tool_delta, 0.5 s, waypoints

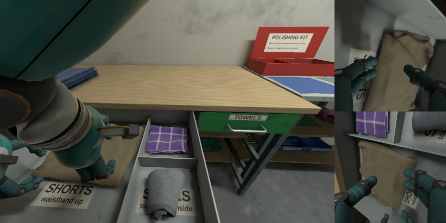R -138 221 183, -11 87 48, 13 50 -86, 46, tips 0 -32 145, 12 31 146, -12 31 146. L -336 284 181, -14 86 50, -15 -51 85, 46, tips 0 32 145, 12 -31 147, -12 -32 146. Base. Head 0 33. Camera 1056, 0 54 84, 100 0 0

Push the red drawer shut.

R567483460497502504501t500500500i500500500m500500500 L500500500500500500501t500500500i500500500m500500500 B500500500
